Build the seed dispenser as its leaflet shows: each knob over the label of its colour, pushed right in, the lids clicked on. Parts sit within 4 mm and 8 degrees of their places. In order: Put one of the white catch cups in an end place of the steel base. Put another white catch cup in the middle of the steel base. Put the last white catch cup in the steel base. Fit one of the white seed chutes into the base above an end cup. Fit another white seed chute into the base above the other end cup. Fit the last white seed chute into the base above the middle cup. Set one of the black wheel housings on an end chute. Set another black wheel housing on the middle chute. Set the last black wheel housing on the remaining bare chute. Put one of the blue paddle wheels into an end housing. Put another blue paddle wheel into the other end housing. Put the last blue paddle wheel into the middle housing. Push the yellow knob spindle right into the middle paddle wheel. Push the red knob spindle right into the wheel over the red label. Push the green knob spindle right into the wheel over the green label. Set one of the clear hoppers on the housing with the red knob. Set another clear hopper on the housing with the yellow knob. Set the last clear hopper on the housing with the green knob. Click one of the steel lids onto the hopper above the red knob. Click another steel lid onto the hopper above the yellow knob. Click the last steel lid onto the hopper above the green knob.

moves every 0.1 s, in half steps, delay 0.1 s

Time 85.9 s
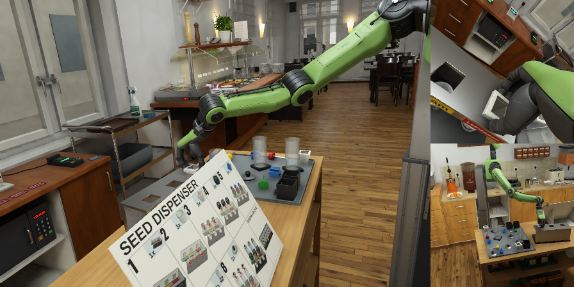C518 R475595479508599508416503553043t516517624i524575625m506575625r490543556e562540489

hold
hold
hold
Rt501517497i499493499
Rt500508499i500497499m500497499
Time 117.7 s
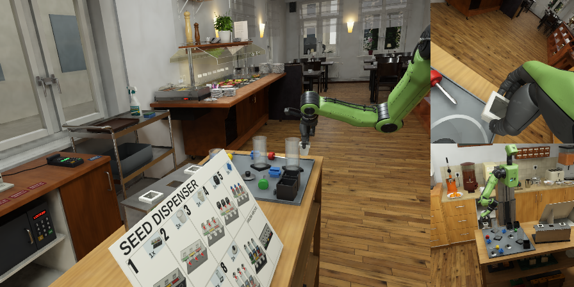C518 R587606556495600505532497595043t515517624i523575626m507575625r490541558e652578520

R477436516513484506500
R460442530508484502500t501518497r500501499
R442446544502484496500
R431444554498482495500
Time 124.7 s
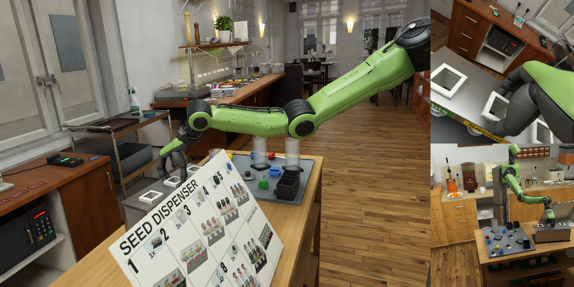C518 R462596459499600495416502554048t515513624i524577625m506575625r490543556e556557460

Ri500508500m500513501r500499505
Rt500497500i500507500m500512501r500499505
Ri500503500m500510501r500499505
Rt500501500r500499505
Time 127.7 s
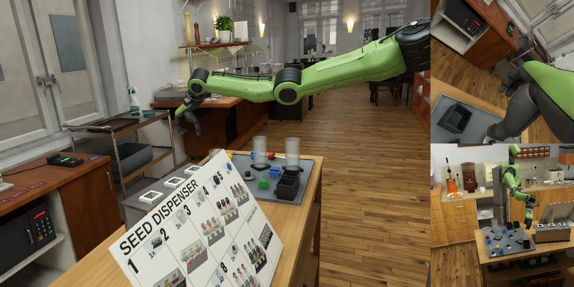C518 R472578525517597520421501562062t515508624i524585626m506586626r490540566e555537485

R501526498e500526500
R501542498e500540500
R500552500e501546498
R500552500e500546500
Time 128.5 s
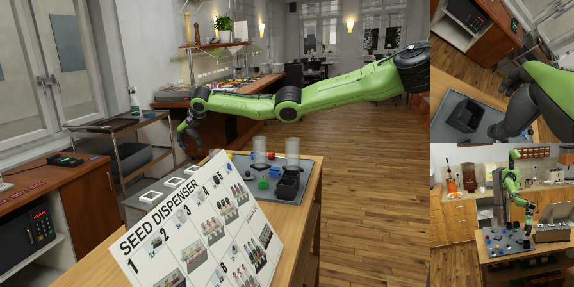C518 R472594525517597520421501562062t515508624i524585626m506586626r490540566e555551484

hold
hold
hold
hold
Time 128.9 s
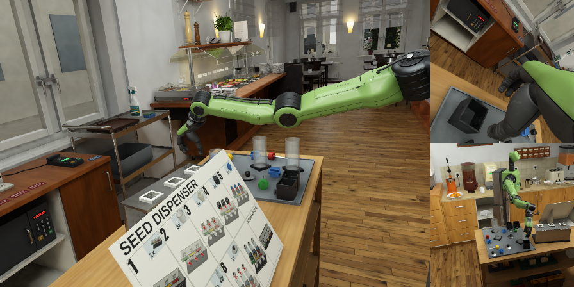C518 R472597525517597520421501562062t515508624i524585626m506586626r490540566e555556485

hold
R498522499t500495500i500505500m500505500
R498544499
R500566500500498500500
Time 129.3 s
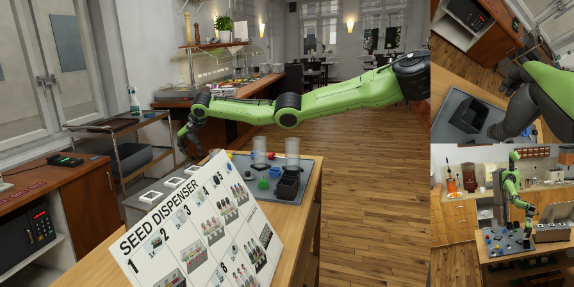C518 R471599525517597520421501561067t515506625i524587626m506588626r490540566e555556484

R500574500499498502500i500502500
R501570498
R503558499499498502500
R503544499499498502500
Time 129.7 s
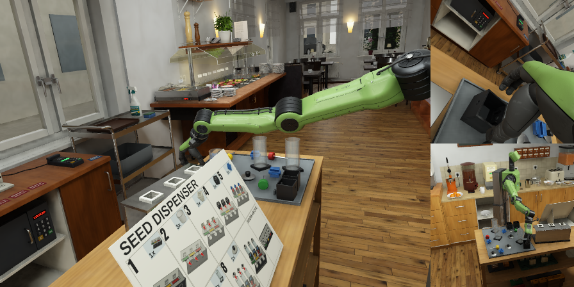C518 R472614525516597519420501561072t515503625i524590626m506590626r490540566e555559482

R500530500
R500514500499500502500e501502498
hold
hold
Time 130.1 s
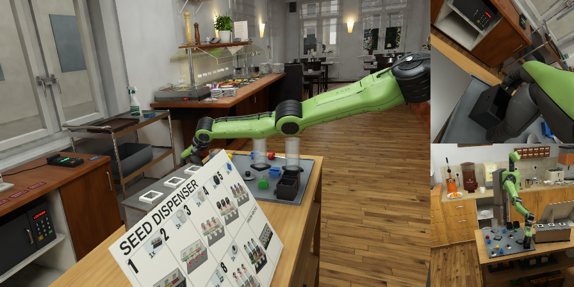C518 R472619525515597519420500560072t515503625i524590626m506590626r490540566e555561481

hold
Rt500504500i500497500m500496500
Ri500496500m500495500
R500500500t500504500i500496500m500495500
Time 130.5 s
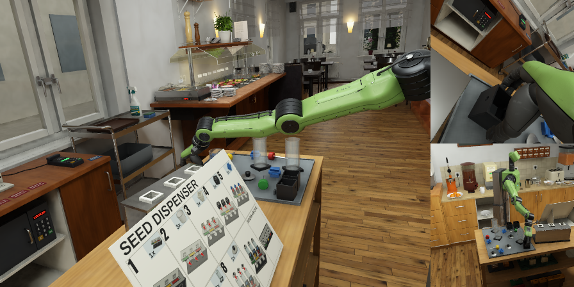C518 R472619525515597519420500560068t515505625i524589626m506589626r490540566e555560481

Rt500504500i500496500m500495500
Rt500504500i500496500m500495500
Rt500504500i500496500m500495500
Rt500504500i500496500m500495500
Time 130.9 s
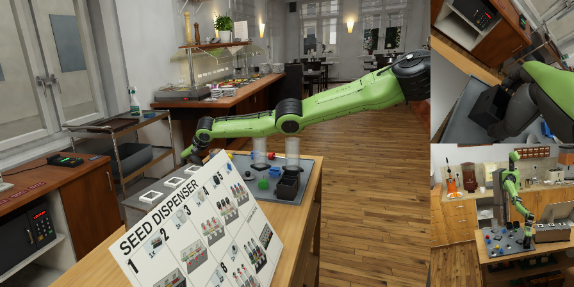C518 R472619525515597519420500560058t515510625i524584626m506582626r490540566e555560481

Rt500504500i500495500m500494500
Rt500499500i500495500m500499500
Ri500495500m500500499
Rt500508499i499497499m500496498r500500499
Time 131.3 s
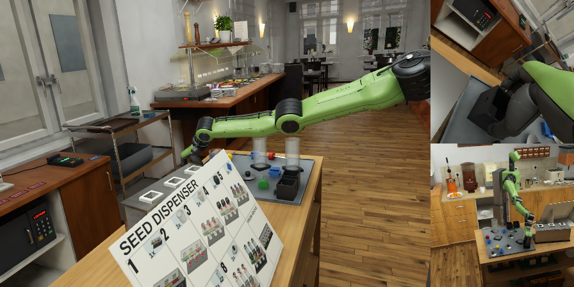C518 R472619525515597519420500560054t515510625i524579626m506579626r490540566e555560481

Rt501518498i499495499m500491498r500500497
R500498500t502525497i499492499m500489498
R500486500t502523497i499490499r500500497
R500468500501502498500t501523496i499488498m500487497r500500497
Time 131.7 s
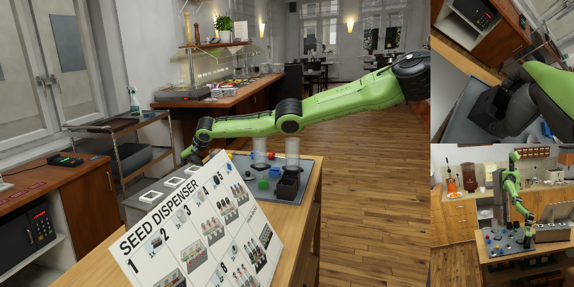C518 R472619525515597519420501560051t515513624i524579625m506579625r490541563e555560481

R498444499502502496500
R499424497r500500497
R497404497
R494394493501500503500i499489499r500501497
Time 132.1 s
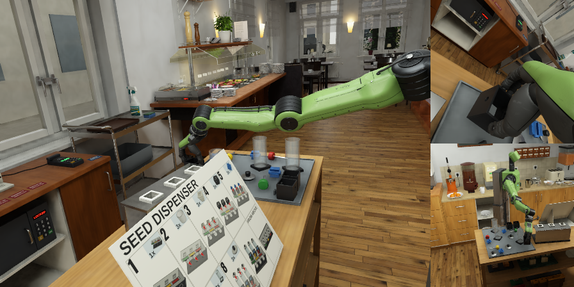C518 R471604525517597520421501561051t515512624i524578625m506578625r490541559e555557483

R492398490501500507500
R489416486502498510500
R485440484506498516500r500501498
R483462484511498520500
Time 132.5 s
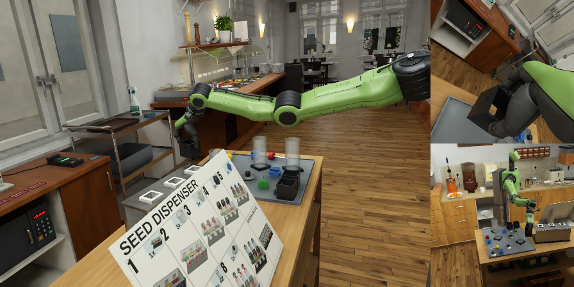C518 R469587523511597521420496560051t515512624i524578625m506578625r490542557e555555485

R482480481517496530500
R481492478523490537500
R485500471526480540500
R490500469526470540500
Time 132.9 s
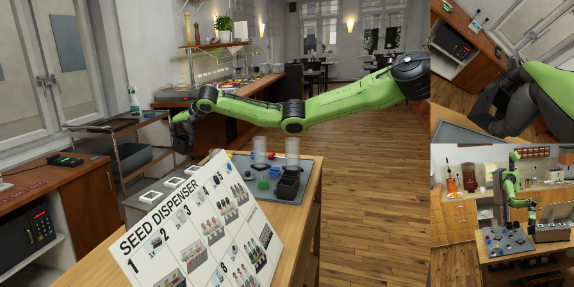C518 R464583518484592536421466551051t515512624i524578625m506578625r490542556e563566492

R496498465525460536500
R500496462523454531500
R503496460521450525500
R506496459518446517500
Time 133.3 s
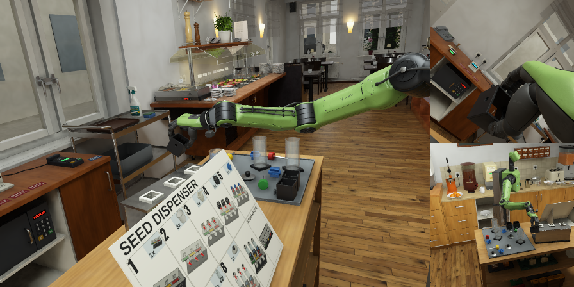C518 R462582512455579541421443522051t515512624i524578625m506578625r490542556e574568503

R509496456517444512500
R510496454515442505500
R515494454512442497500
R515492452514442489500
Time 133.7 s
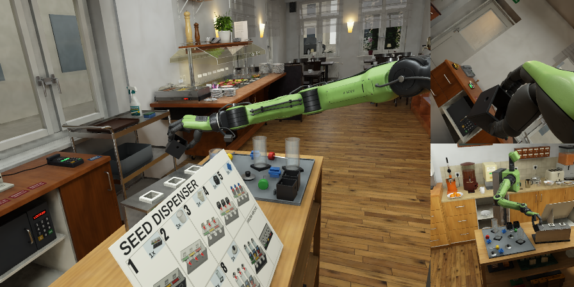C518 R463581502435571528424437483051t515512624i524578625m506578625r490542556e582556516

R516490450513446482500
R514490449512448475500
R513492447513452466500
R512492444513458462500
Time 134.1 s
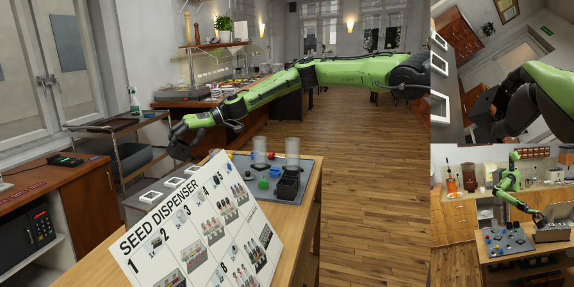C518 R466579491439579510429451449051t515512624i524578625m506578625r490542556e580532519

R510494439513464458500
R510496439514470456500
R509500442514476456500
R507500446512482459500
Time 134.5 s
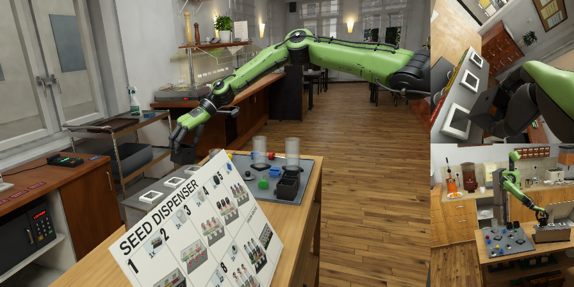C518 R470579479464593506434479428051t515512624i524578625m506578625r490542556e568510505

R507502455511488467500
R508502464507492475500
R507500481504496486500
hold
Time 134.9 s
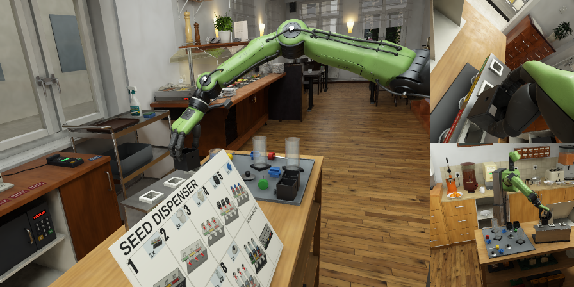C518 R472580470485598510437499422051t515512624i524578625m506578625r490542556e558503488

hold
hold
hold
hold
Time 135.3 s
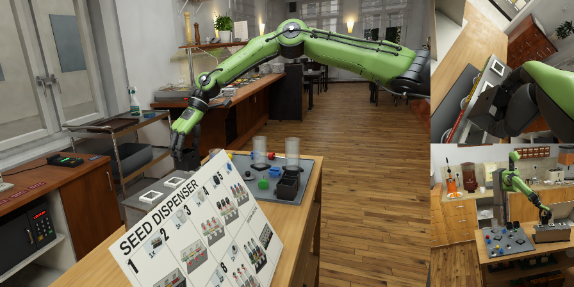C518 R472580470485598510437498422051t515512624i524578625m506578625r490542556e558503488

B504500503
B517500512
B533501523
R491504491 B545501531
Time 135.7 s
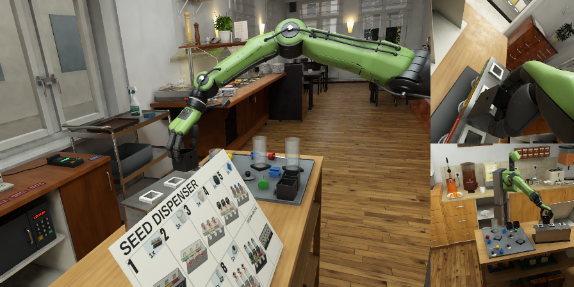C518 R467579462484598509440497420051t515512624i524578625m506578625r490542556e551503482

B546501532
B539501527
B523501517
hold
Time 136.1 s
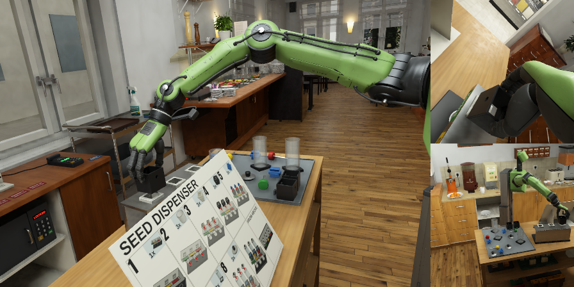C518 R448581437484598509446499416051t515512624i524578625m506578625r490542556e535503467

hold
hold
hold
hold
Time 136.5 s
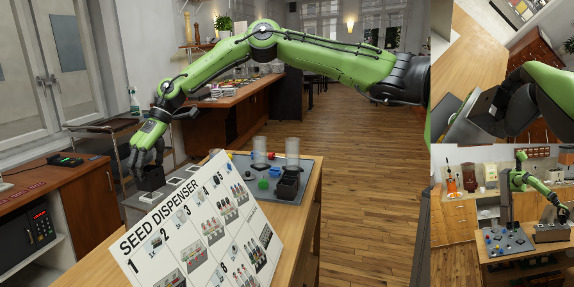C518 R450580438483598508446498416051t515512624i524578625m506578625r490542556e533503465

hold
hold
hold
hold
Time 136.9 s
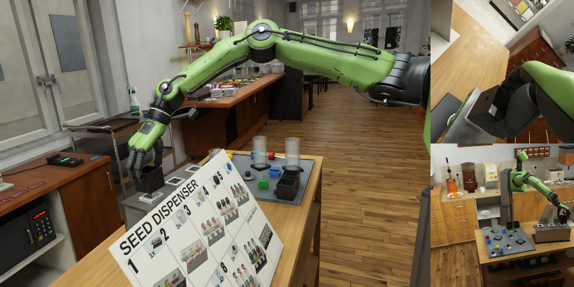C518 R449580438484598508446498416051t515512624i524578625m506578625r490542556e533503465

hold
R500510496504500502500
R502518496505498504500
R502520495505498504500
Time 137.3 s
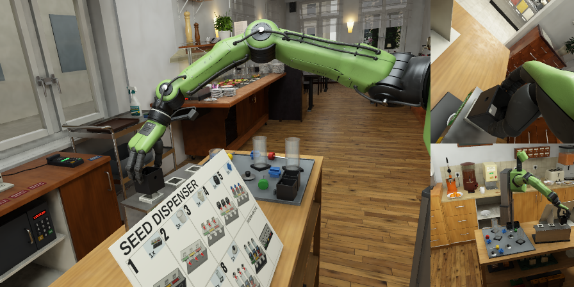C518 R449581437483598510446499416051t515512624i524578625m506578625r490542556e533503465

R502516496503500503500
hold
hold
hold
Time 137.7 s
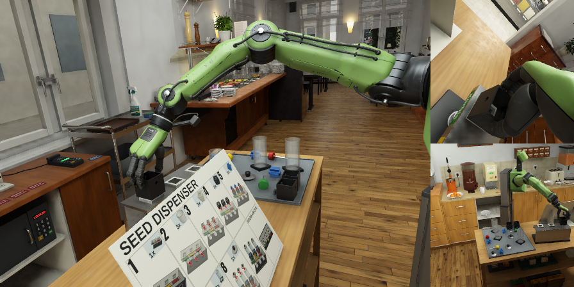C518 R449584437481597511447499415051t515512624i524578626m506578625r490543556e532504464

Ri500490499m499487497r500501500
hold
R500502500502500501500
R500504500501498503500
R503508499
R503508499501500503500
R501512498504500502500
